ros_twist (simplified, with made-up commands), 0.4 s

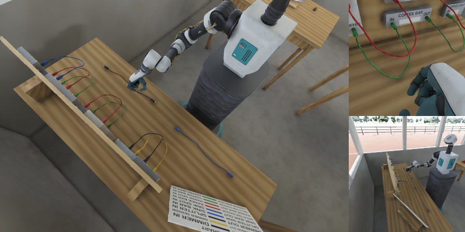R 436 -354 122, 27 37 -89, 69 -72 -9, 13, tips 17 27 106, 17 67 108, 6 44 74, -10 40 66, -21 39 59. Base. Camera 742 79 1009, -35 -18 -92, -66 75 11

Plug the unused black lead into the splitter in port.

twist: {linear: {x: -0.056, y: 0.027, z: -0.049}, angular: {x: -0.05, y: -0.06, z: 0.69}}
gripper: {position: 0.013}
thumb: {thumb_x: 0.000, thumb_y: 0.000, thumb_z: 0.000}
index: {index_x: 0.000, index_y: 0.000, index_z: 0.000}
middle: {middle_x: 0.000, middle_y: 0.000, middle_z: 0.000}
ring: {ring_x: 0.000, ring_y: 0.000, ring_z: 0.000}
little: {little_x: 0.000, little_y: 0.000, little_z: 0.000}
cmd_vel: {linear: {x: 0.000, y: 0.000}, angular: {z: 0.000}}
